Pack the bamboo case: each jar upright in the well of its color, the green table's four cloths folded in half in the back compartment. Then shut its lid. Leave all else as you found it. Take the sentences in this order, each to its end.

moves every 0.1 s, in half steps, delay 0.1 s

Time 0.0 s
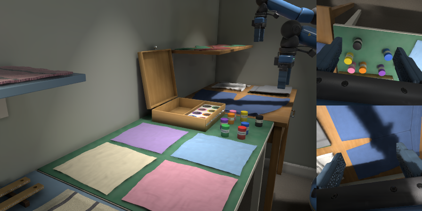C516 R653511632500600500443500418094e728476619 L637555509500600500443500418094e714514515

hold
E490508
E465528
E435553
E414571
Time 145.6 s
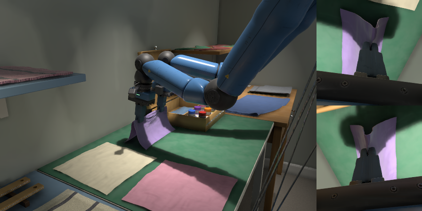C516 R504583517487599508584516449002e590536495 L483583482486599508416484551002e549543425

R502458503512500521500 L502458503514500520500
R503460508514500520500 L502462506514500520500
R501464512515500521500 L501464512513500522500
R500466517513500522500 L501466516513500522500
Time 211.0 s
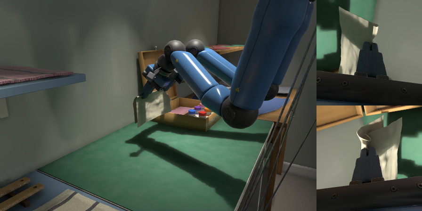C516 R508560524447577534565563458002e608553488 L486560489447577535435437542002e558552411

R506494548505496509500 L511494545504496510500
R517498551504498507500 L520498549503498505500
R522500552503500505500 L524498551503500505500
R524500551503500505500 L524500551503500505500
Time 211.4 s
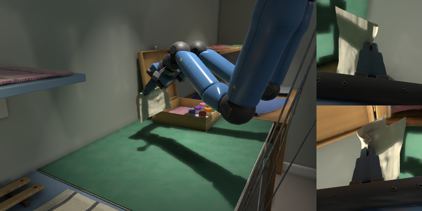C516 R510559535441573535563568463002e610553490 L489559500442573535437432538002e558551415

R524500551503500505500 L524500551503500505500
R524500551503500505500 L522500552503500505500
R524500551 L524500551503500505500
R525500553503502505500 L524500551503500505500
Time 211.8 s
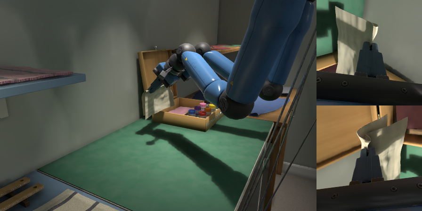C516 R515559546439570536560571464002e614554491 L494560511439570536440429536002e559549421

R525500553505502504500 L524500551502500503500
R524500551505500504500 L524500551502500503500
R524500551503500505500 L523500549503500505500
R524500551503502505500 L524500551505500504500
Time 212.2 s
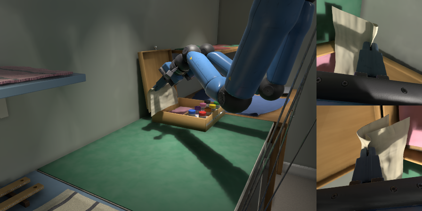C516 R520560558436567538558574466002e616554492 L499560523437568537442426535002e560546428

R524500551503502505500 L526500550503502505500
R524500551503500505500 L524498551503500505500
R524500551503500505500 L524500551503500505500
R525500553 L524500551503500505500
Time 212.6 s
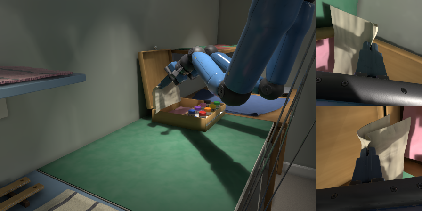C516 R526560569434564539555577467002e617554494 L505560534434564539445423533002e561543435

R524500551504500502500 L523500549
R522502547505500504500 L522502547502500503500
R516506542 L517506539502502503500
R509508534501502502500 L511510533
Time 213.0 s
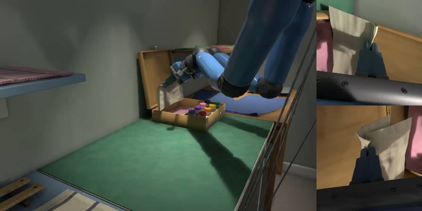C516 R531561580432562540553579469002e617553498 L510561545432562540447421532002e563538443

R503512524 L503514524
R499518517 L496518516
R494520513499500498500 L493518511499500498500
R494518513498500497500 L493516511498500497500
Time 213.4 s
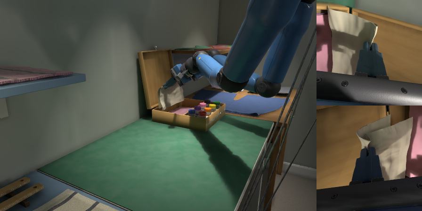C516 R531564585433562541553579468002e616553500 L510564550433562541447421532002e563535447

R493514516498500497500 L492514514498498497500
R493512516498500497500 L493512516498500497500
R494510518497500495500 L493510516497500495500
R493508519496500493500 L493510516496500493500
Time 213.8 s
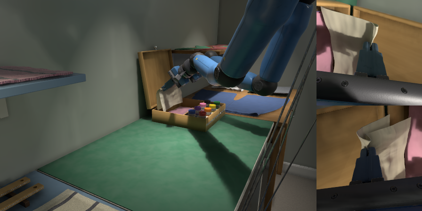C516 R529567589434564539555577467002e614552503 L508567554434564539445424533002e562531451

R493508519496500493500 L493508519497500495500
R492506517499500494500 L493508519497500495500
R493508516499500494500 L491508515497500495500
R492508514497500495500 L489506513497500495500
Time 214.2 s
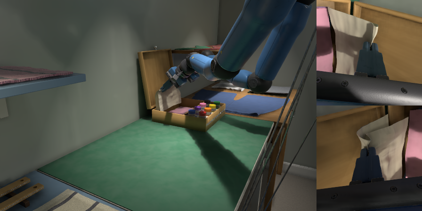C516 R528569592437568538559573465002e610550508 L507569557437568538442427535002e559526457

R490508511 L490506511497500495500
R489506509498502497500 L489508509497500495500
R490506506 L490508506
R490504506498500497500 L491504505501500497500
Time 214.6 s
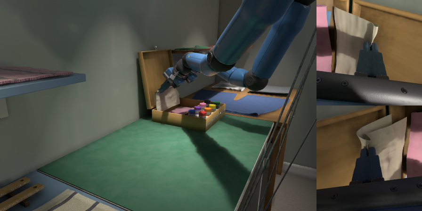C516 R525571595440571536561570463002e608548511 L504571560440571536439430537002e557520461

R493504504 L494504501499500498500
R497502502 L496502500499500498500
hold
hold
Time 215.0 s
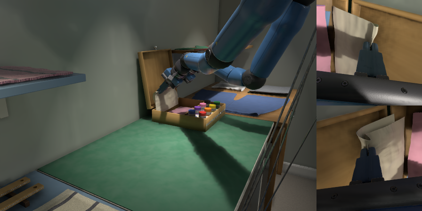C516 R524572596441572535562569463002e606547513 L503572561441573536438431537002e556518463

L500498500
hold
hold
R502502499499500498500 L502502499
R504504500 L503504498497498499500
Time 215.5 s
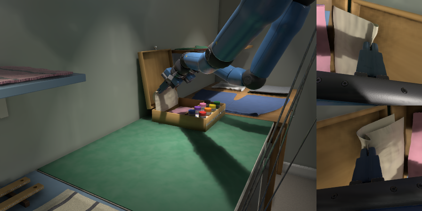C516 R524572596441572535562569463002e606547513 L503572561441573536438431537002e556517463

R507506500500500496500 L505506497496500498500
R511510498498500492500 L510508496497500495500
R513512494496500493500 L513514494496500493500
R516514495496500493500 L515516493495500491500
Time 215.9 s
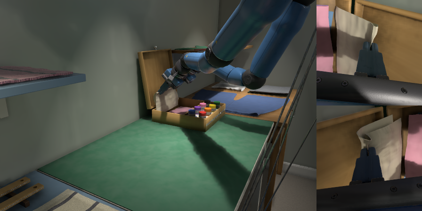C516 R525574596443575534564566462002e606547513 L504574561442574534436433538002e556516464

R516516492495500491500 L516516492495500491500
R518516491495502491500 L515516491496500493500
R517516490496502493500 L515516491496500493500
R517516490496500493500 L517516490495500491500
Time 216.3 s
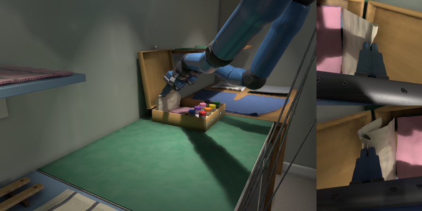C516 R529577594448579532568561459002e606547513 L507577559447579531433438541002e556516464

R517516490495500491500 L518516487495500491500
R517518490495500491500 L519516489496500493500
R517518490498500492500 L517518490496500493500
R518516491498500492500 L517516490496500493500
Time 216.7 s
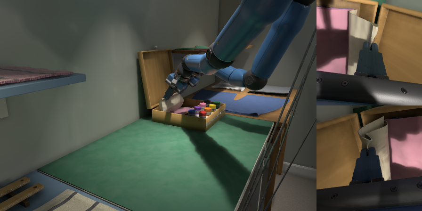C516 R532581592452583529571556457002e607548512 L511581557452583529429444543002e557517463

R517514490496500493500 L517516490495500491500
R519514489496500493500 L519516489495500491500
R519514489496500493500 L519514489496500493500
R519516489495500491500 L518514487496500493500
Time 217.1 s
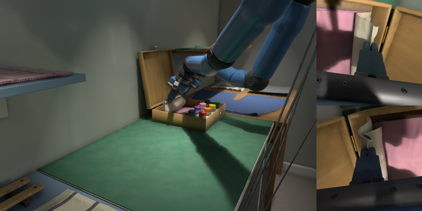C516 R536585590457586526574551456002e608548511 L515585555457586526426450545002e557518463

R520516490495500491500 L518514487496500493500
R519514489496500493500 L517514490496500493500
R519514489496500493500 L517516490495498491500
R520514490496500493500 L519514489495498491500
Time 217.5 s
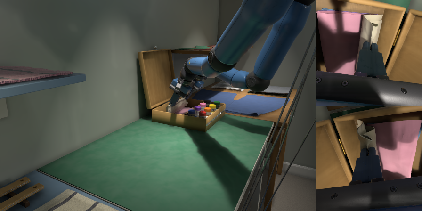C516 R540588587462589523577545454002e609549510 L519588552461589523424455546002e558520462

R520514490496500493500 L519512489496500493500
R517514490496500493500 L518514487496500493500
R517512490496500493500 L516512488496500493500
R519512489498500492500 L516512488497500495500
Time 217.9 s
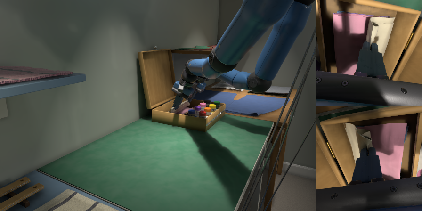C516 R544591585466592520579540453002e610550509 L523591550466592520421461547002e558521461

R517510490499500494500 L517512490497500495500
R517508490497500495500 L517510490495500496500
R518508491497500495500 L517508490495500496500
R515510491497500495500 L517510490497500495500
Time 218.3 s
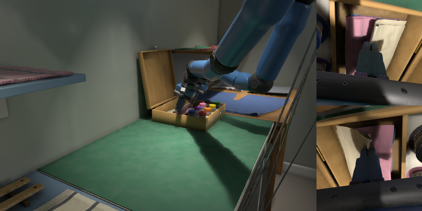C516 R548594582470594518581535452002e612550507 L527594548470594518420465548002e559522460

R515510491497500495500 L515510491497500495500
R514510492 L513510490498500497500
R510510494499500498500 L511508491
R509508495 L509508495499500498500
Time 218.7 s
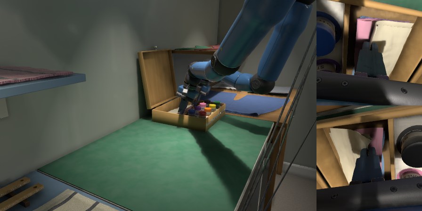C516 R552596581473595516582531451002e613551506 L530596545473595516419469549002e560523459

R507504496 L505506497
R503502498 L503502498
R502500499499502498500
hold
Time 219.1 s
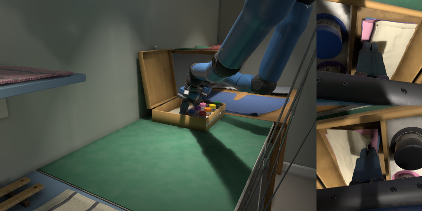C516 R553598580473595516582531451002e614551505 L532598545473595515418469549002e561524459

R500500500 L499500498
hold
hold
hold
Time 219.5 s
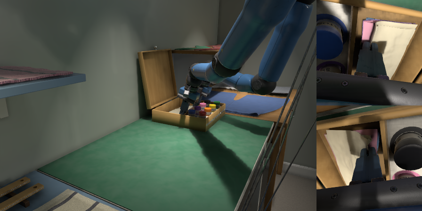C516 R553598580474595516582530451002e613551505 L532598545473595516418469549002e561524459

R500498500500498500516 L500500500500500500516
hold
hold
hold
R500500500
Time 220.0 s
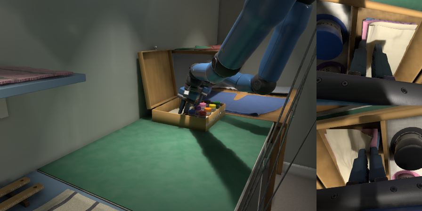C516 R553598580474595515582530451016e613551505 L532598545473595516418469549018e561524459

hold
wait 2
R500498500500502500500 L502496499
R502494499 L502494499
R502490499502502499500 L502490499499500498500
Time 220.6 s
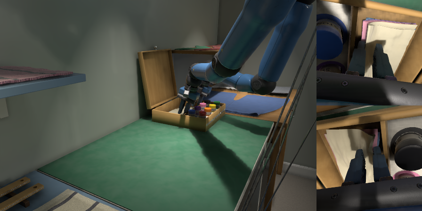C516 R553598580474595515582530451018e613551505 L532598545473595515418469549018e561524459

R502486499502500499503 L502484499499500498503
R501482497 L502480499
R499478498500500500505 L501478497500500500505
R499474498 L499474498
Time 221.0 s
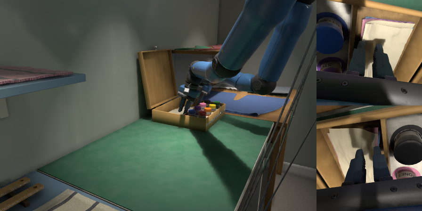C516 R553595580475595516582530451018e613551505 L532595544474595515418470549018e561525458

R499472498500500500505 L498474497500500500510
R496470498 L498472497
R495468496501500502508 L495468496501500502508
R493466493 L493466493
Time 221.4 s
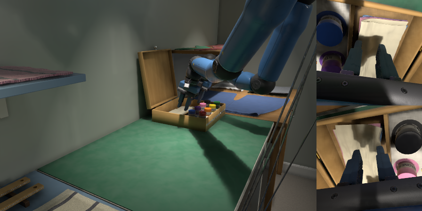C516 R553589579475595516582530451028e613551506 L532589544474595515418470549028e561527456

R490466487500500500507 L491466489501500502507
R489470486 L491470485
R491476485500500500503 L490476483500500500503
R492484486 L492484486
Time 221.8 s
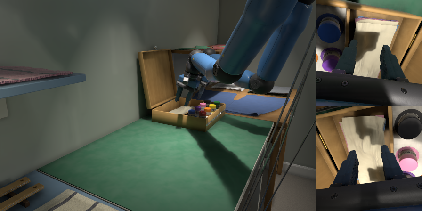C516 R551582577474595517581531451043e612551506 L530581542473595516419469549043e561529453

R494490490 L494490490
hold
R502498499
hold
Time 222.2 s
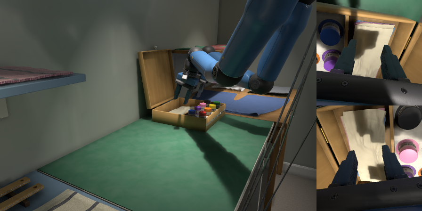C516 R549579575474595517581531451046e611551506 L529579539473595516419469549046e560531452

L500498500
L499498498
R496498498499502503500 L496498490
R495496496498506504500 L494498478
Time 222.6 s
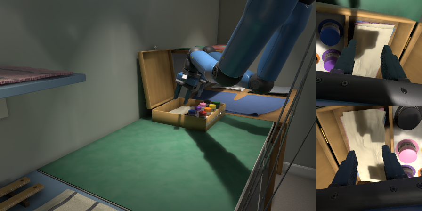C516 R550579575474595517581531451046e611551506 L528579539473595516419469549046e560531452

R493492493497512502500 L489498460
R490490487495516503500 L483498442
R486488485493520504500 L478498426
R485486483493524504500 L475498417
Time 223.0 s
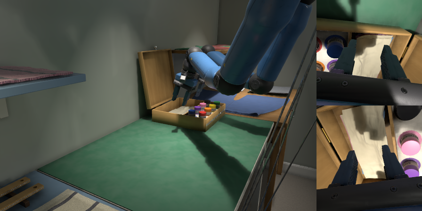C516 R548577573473595516575532442046e611551505 L525578529473595516419469549046e560537445

R484486482493524504500 L474498415
R484486482493524507500 L474498415
R485486483493524507500 L477498416
R486488485491526505500 L477498416
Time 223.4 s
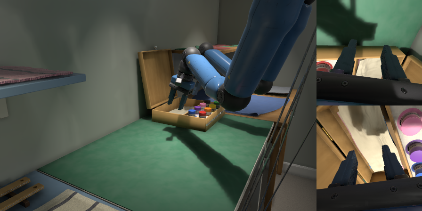C516 R544574569472595516561531427046e610550505 L520578510474595517419469549046e560545430

R486486485491526505500 L476498419
R485486483493526507500 L476498423
R486488485493530507500 L478500429
R487490487490532506500 L480502433
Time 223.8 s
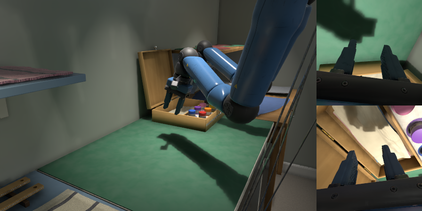C516 R541572565471594517543528414046e609550504 L515577492474595517419469549046e561551417

R487488487490530506500 L481502434
R487488487491530508500 L481500434
R487488487491532508500 L482500436
R487488487490532506500 L482500436
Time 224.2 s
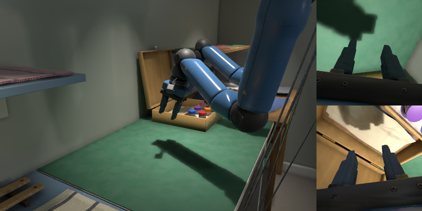C516 R538569563470594517519523405046e608550504 L510578478473595517419469549046e563553406

R487488487490532506500 L479500435
R487488487491532508500 L479502435
R487488487491530508500 L482502436
R487488487491530508500 L482500436
